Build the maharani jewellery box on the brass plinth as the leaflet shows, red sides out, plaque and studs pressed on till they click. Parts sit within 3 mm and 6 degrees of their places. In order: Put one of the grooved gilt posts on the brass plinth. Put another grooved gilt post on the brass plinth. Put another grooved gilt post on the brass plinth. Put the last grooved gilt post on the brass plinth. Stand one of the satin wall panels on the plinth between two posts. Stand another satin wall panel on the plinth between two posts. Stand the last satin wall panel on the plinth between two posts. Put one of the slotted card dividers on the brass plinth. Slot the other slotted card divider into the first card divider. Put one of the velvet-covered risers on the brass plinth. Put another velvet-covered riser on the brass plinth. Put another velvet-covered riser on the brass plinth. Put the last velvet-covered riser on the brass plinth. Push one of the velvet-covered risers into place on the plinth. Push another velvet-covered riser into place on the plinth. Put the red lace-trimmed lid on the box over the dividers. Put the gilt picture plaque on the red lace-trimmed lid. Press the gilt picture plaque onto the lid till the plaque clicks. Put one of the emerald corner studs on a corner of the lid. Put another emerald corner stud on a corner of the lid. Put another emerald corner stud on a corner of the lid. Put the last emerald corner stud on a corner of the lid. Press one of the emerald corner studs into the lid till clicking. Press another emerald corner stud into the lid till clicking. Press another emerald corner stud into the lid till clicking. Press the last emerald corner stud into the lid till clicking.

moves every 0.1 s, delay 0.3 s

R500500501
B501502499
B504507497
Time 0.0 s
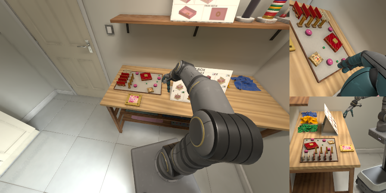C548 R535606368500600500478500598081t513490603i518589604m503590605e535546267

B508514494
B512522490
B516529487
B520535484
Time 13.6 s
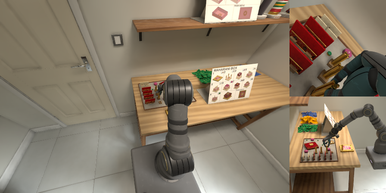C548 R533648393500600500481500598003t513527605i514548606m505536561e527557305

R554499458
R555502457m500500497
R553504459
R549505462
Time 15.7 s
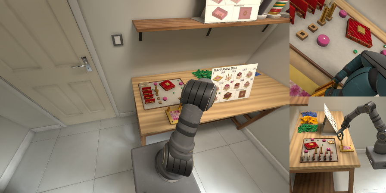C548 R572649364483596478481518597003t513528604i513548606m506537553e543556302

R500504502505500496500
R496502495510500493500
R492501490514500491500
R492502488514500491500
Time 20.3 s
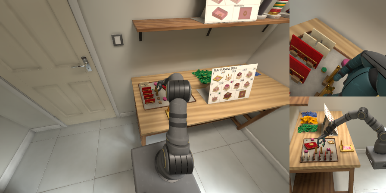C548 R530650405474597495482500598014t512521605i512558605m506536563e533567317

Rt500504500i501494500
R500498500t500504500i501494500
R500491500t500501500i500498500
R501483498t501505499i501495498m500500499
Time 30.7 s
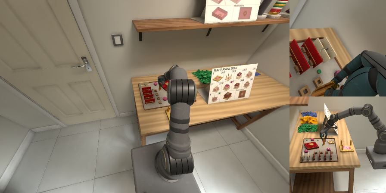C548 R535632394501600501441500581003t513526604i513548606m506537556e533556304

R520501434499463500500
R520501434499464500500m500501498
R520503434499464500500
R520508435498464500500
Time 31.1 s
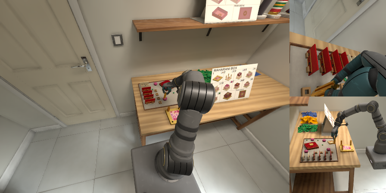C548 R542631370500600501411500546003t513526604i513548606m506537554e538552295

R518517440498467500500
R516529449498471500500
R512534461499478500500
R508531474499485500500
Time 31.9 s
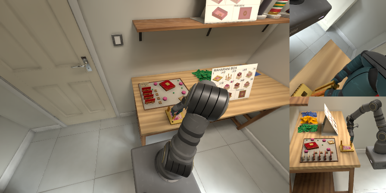C548 R552645335500600500402500482004t513526604i513548606m506538553e541551292

R500500501
R500500501
R498501502498501496500
R496504503493502488500
R493506504490503483500
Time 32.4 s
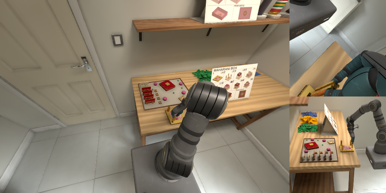C548 R552646334500600500402500480004t513526604i513548606m506538553e541551292

R493506505490503482500
R495505504492503486500
R497506502495502491500
R497506502
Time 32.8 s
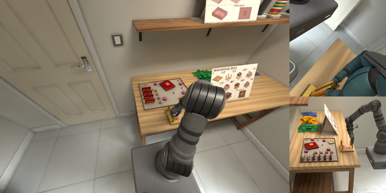C548 R551647335511599493402510482004t513526604i513548606m506538553e540551292

R495505503499501499500
R493504505t502509498i501492498
R492504506
R495504504502500502500
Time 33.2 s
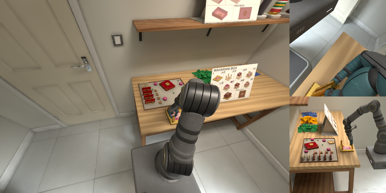C548 R550649335524596485404522484004t513526604i513548606m506538553e538551294

R502503499505500507500
R509502494508500512500
R513502492510500514500
R513504493509500514500
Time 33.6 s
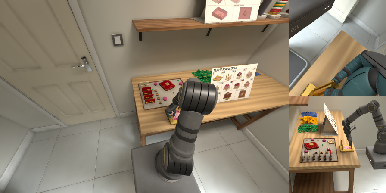C548 R547651337524596485404521484004t514527605i513548606m506538553e537552295

R511506494508500512500
R507505496506500509500
R503502498
R501501500501500502500
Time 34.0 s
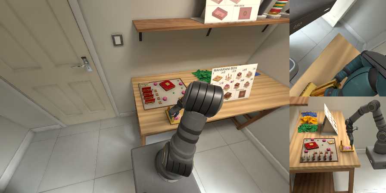C548 R550651335509600496401508486003t513527605i513548606m506538553e541552294

hold
hold
hold
Rt501504499i501495499
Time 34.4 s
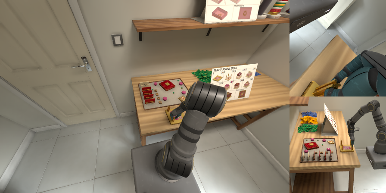C548 R552653334500600501401500486003t513527605i513548606m506538553e543552295

R500501500t499500500i500499500
Rt500499500i500501500
R500500500t500498500i500502500
R500498500
R500497500t500497500i499503500
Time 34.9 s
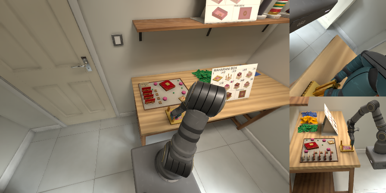C548 R552653334500600501401500486005t513526605i513549607m506538553e543552295

R500493500t500493500i499509499m500499504
R500489501t500492500i500511499m500499503
R500486501t500495500i500508499m500499506
R500486501
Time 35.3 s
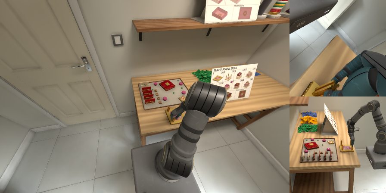C548 R552652334500600501401500486010t513522605i513553606m506538553e543552294

R500490500m499500505
Rm499500504
hold
Rt500501500
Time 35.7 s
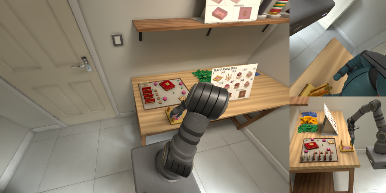C548 R552647334500600501401500486019t513518605i513561605m506537559e542551292

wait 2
Rt500497500i500504501m500500504
Rt500488501i501513502m500503518
Rt500479500i502520500m499521536
Rt500476498i502522497m498541537
Rt500482497i504516497m499549524
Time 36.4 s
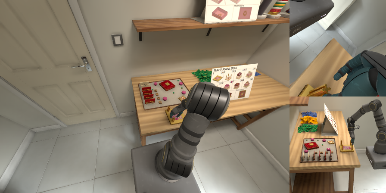C548 R552647334500600501401500486021t513517605i513564606m505536564e542551291

Rm500531508
Rt500495499m500518500
Ri501500500
Rm500505500
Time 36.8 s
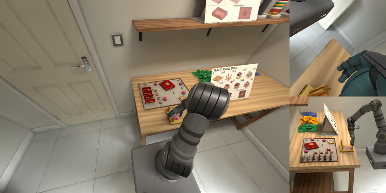C548 R552647334500600501401500486072t513494604i515586605m503572605e542551291

R500500501t500507502i500498501m500497501
R496497506500505500500t500513501i500493501m500490500
R490495513500511500500t500516501i500487501m500488500
R481495522500520500500t500512500m500489500
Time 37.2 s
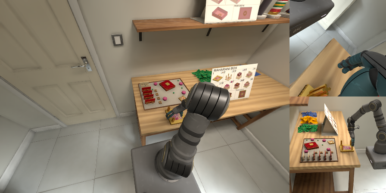C548 R552647334500600501401500486081t513489603i518589604m503589605e542551291

R475497529500527500500t500511500i500493499m500488500
R470499534500532500500t500512500i500493499m500488500
R468500537500535500500t500513500i500489500m500488500
R467500538500536501500t500511500i500489500m500488500
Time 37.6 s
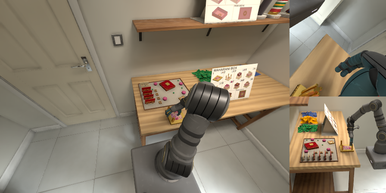C548 R548646338501600501400501498060t513504605i517576606m503578605e541550290

R467500538500537501500t500503500i500488500m500495500
R467501538500537501500t500503500i500495500m500494500
R466502538501537500500t500502500i500494500
R466503539501536500500t500503499i500498499m500498499
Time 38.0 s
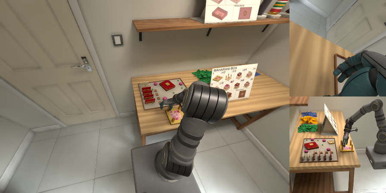C548 R536645353501600500411501545031t513519605i517565606m503561606e537549288

R467505539501536500500t500501500i500498500m500499500
R468506537500535500500t500501500i500499500
R471507534501533500500
R475506528502526500500
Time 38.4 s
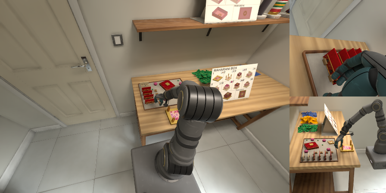C548 R524646367500600499440501580024t513521604i517558605m503557605e533549290

R482506521502519500500
R490503512501511500500
R496501506
hold
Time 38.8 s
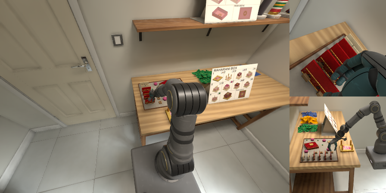C548 R514649378500600499475500597023t513522605i517558605m503557606e525552295

hold
R500500500
hold
hold
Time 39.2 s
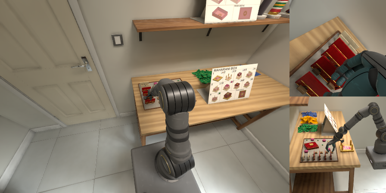C548 R512650381500600500481500598023t513522605i517557605m503557606e523552296

hold
R501500499
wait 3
R500506501t500502500i500498500m500497500
R500512500t500505500i500495500m500494500
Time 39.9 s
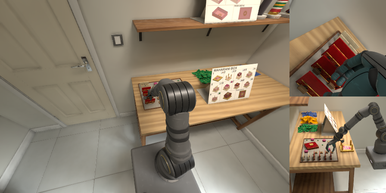C548 R512650380500600500481500598023t513522605i517557605m503557606e523552295

R501514500
R501510500t500505500i500495500m500494500
Rt500505500i500495500m500494500
R500502500t500505500i500495500m500494500
Rt500505500i500494500m500494500
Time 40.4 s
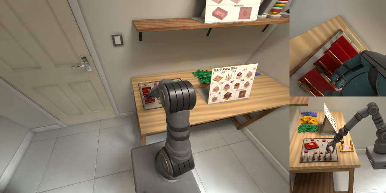C548 R512654380500600500481500598014t513526605i517553605m503552606e525553298

Rt500505500i500494500m500494500
Ri500494500m500498500
Rt500503499i500498499m500498499
Rt501508497i500497498m501497498
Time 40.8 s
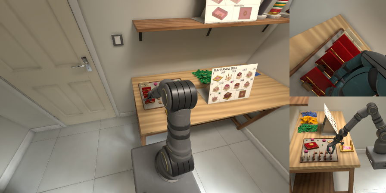C548 R512655380500600500481500598004t513531605i517548606m503546606e526554299

Rt501512495i500494496m501495497
Ri500496497
hold
Ri499495497
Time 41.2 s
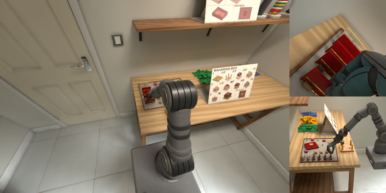C548 R512655380500600500481500598000t513531605i517544606m504544606e526554299

hold
Rm500496498
Ri500494498
hold
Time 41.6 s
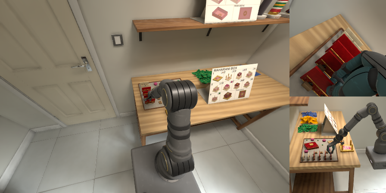C548 R512655380500600500481500598000t513533604i517545605m504545606e526554299

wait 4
R500491501
R501482500499501500500
R504479499495508500500
R509481497492517499500
R515483497488527499500
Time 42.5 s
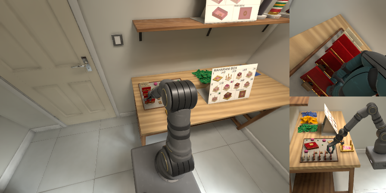C548 R512653380500600500481500598000t513533604i518545605m504545606e523553297

R519483496486534500500
R522483495485537501500
R523484494485538503500
R523485493487539504500
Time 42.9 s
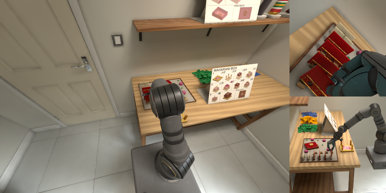C548 R515646379499599489504511599000t513533604i518545605m504545606e510554292

R523486493488539506500
R522486492490538506500
R523487492492538507500
R523489491495538506500
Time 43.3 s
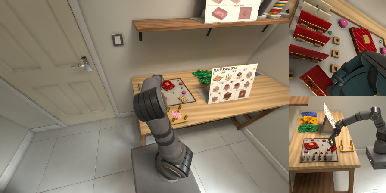C548 R522641376487596476543527586000t513533604i518545605m504545606e504558293

R523492491496538505500
R522494491498537504500
R521497490499537502500
R521499490500538500500
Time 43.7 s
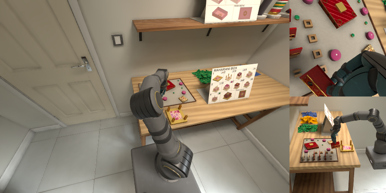C548 R531636372465591479578541548000t513533604i518545605m504545606e502560297

R521499490500538498500e488511505
R520500490499538496500
R519500490499537495500
R519500490498537493500
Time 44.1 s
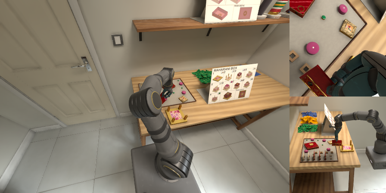C548 R537634370457590495589543512000t513533604i518545605m504545606e501562298

R519499491496538491500
R518499491494538490500
R518499492492538490500
R518500492490537490500
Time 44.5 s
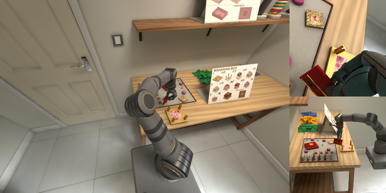C548 R544634366464592513587538468000t513533604i518545605m504545606e496567301

R519500493488537490500
R519500494487536491500
R518500494487535493500
R514503495489528496500e522522527
